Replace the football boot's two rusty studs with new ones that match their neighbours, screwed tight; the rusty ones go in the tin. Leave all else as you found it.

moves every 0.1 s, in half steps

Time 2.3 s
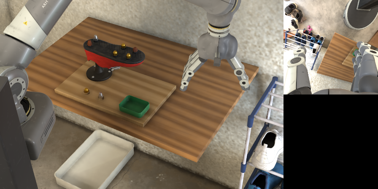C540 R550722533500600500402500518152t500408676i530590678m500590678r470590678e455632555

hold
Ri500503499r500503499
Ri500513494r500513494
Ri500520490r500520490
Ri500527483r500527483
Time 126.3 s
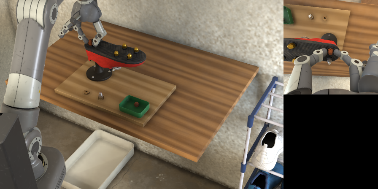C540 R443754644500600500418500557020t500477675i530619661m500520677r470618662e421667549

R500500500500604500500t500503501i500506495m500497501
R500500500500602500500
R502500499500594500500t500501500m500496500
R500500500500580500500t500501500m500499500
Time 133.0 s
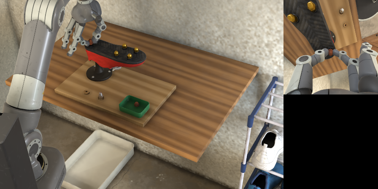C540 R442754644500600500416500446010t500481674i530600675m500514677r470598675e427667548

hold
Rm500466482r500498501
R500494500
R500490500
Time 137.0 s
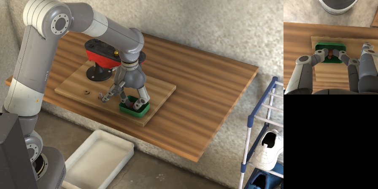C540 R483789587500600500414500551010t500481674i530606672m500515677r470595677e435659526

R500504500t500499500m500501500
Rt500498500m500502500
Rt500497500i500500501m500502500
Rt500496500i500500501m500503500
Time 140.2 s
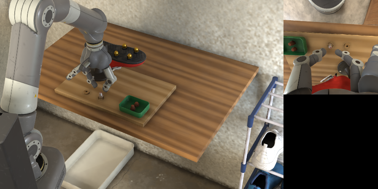C540 R452781607500600500414500551027t500474676i530625657m500524678r470625657e424657531

hold
R499510498
R499524496
R499534498
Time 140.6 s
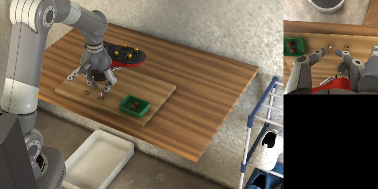C540 R452784607500600500414500551027t500474676i530625657m500524678r470625657e424658532

R497536499
R497532499
R499524498
R502512499
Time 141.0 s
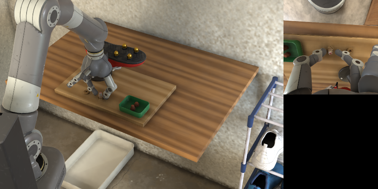C540 R452791607500600500414500551027t500474676i530625657m500524678r470625657e426659535

R500504500
hold
Rt500504500m500497500
Rt500507500m500493500
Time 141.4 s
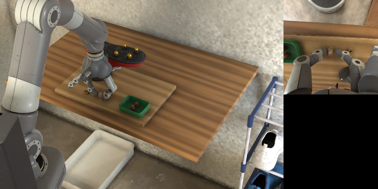C540 R452791607500600500414500551024t500475676i530625657m500523678r470625657e426659535

Rt500506498i500498502m500491497r500498502
Rt500502500i500500499m500499500r500500499
Rt500504500m500498501r500500499
Rt500506499i500499500m500492498r500499501
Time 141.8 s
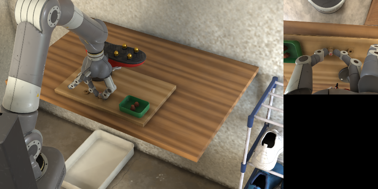C540 R452791607500600500414500551015t500480675i530621661m500518678r470624657e426659535

Rt500515494i500498501m500476490r500497503
Rt500523488i500496503m500465480r500493506
Ri500495504m500466481r500492506
Rt500523489i500496503m500465481r500492506
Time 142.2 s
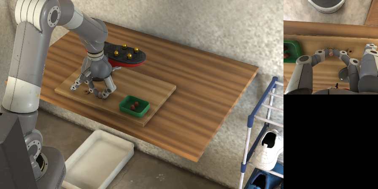C540 R452791607500600500414500551010t500483674i530612668m500516676r470617663e426659535

Ri500497502r500492506
Rr500492505
Ri500499500r500492505
R500496500r500492505
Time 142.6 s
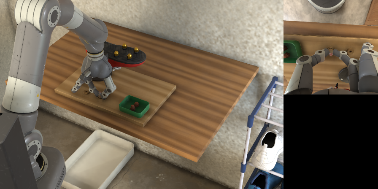C540 R452791607500600500414500551010t500483674i530605672m500516676r470607670e426659535

R500482500r500492505
R500464500i500504497r500492504
R499442504500492500500r500492504
R498424511500484500500
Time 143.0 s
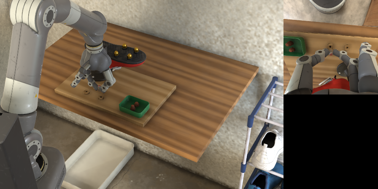C540 R452781608500600500412500547010t500483674i530602674m500516676r470597675e424657531

R495418523500472500500
R494418532498462501500
R490416539498452501500
R489416542500446500500
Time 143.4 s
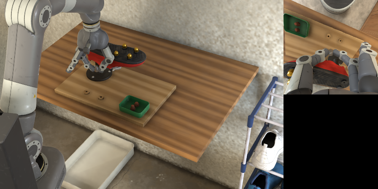C540 R450763615500600500401500517010t500483674i530602674m500516676r470596676e422656528

R490426539500448500500
R494440536498454501500
R493454541498460501500
R490466544500466500500
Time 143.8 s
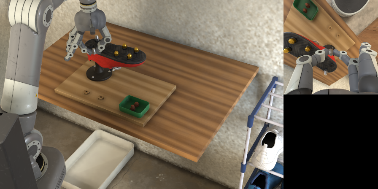C540 R448750624500600500401500483010t500483674i530602674m500516676r470596676e423657530

R486478551500468500500
R486488558500468500500
R483496567500468500500
R482500570502470499500
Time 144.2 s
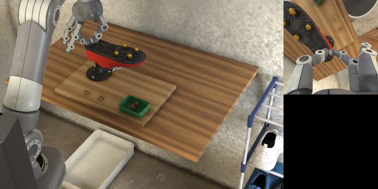C540 R444747637500600499409500459010t500483674i530602674m500516676r470596676e426662540

R486502556502478499500
R494500536500488500500
R498498518500494500500
R499500504502498499500
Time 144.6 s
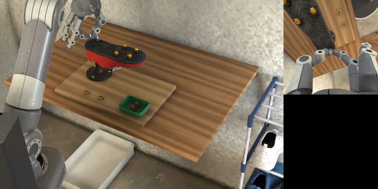C540 R443748644500600499413500451010t500483674i530602674m500516676r470596676e427667548

hold
hold
R500514500
R500528500
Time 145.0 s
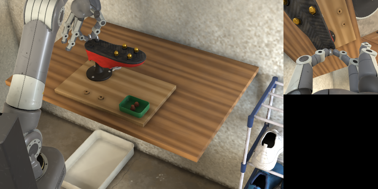C540 R442750644500600500413500451010t500483674i530602674m500516676r470596676e427667547

R502530499
R503526501
R500520500
R500510500500502500500
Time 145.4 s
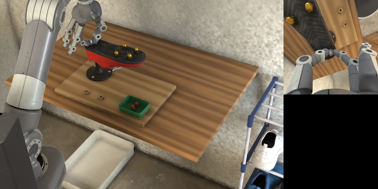C540 R443755644500600500413500451010t500483674i530602674m500515676r470596676e428667548

R500502500500510500500
R500502500500520500500
R500502500500534500500
R500502500500550500500
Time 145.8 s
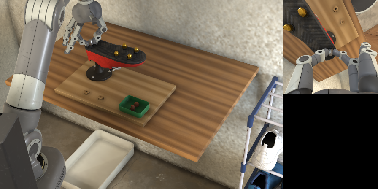C540 R443755644500600500405500470010t500483674i530602674m500515676r470596676e427667548

R500502500500574500500
R500502500500592500500
R501502502499600498500
R501502502499602498500
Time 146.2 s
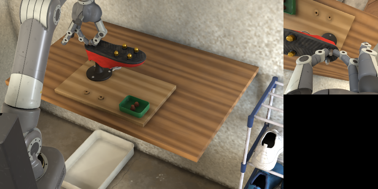C540 R443755644500600500408500539010t500482674i530602674m500515676r470596676e424667549

R501502502500602500500
R501502502502602499500
R501502502499602498500
R501502502500600500500
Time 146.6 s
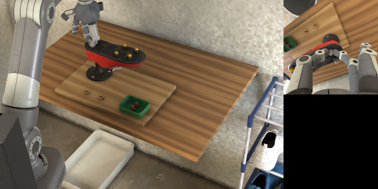C540 R443755644500600500453500588010t500482674i530602674m500515676r470596676e420667550

R501502502500588500500
R501502502500570500500
R501498502500544500500
R501492502500518500500
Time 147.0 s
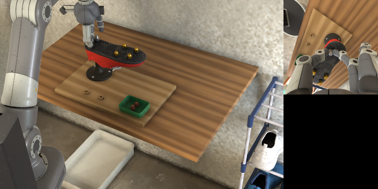C540 R443755644500600500507500600010t500482674i530602674m500515676r470596676e417666551

R501490502
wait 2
R501494502t500516493i500504498m500476489r500499500
R501498502500494500500t500504499i500501499m500494498r500499500
R501498502500470500500t500499500i500499500m500501500r500501500
